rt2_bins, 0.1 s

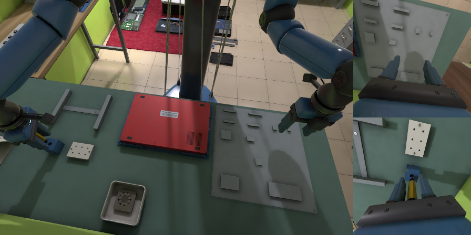R 611 -439 76, 0 0 -100, 93 36 0, 36. L 473 336 136, 0 1 -100, 0 100 1, 63. Base. Camera 789 14 633, -51 -7 -86, -16 99 2

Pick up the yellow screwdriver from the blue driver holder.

0 128 128 128 128 128 128 156 128 128 128 128 128 128 84 128 128 128
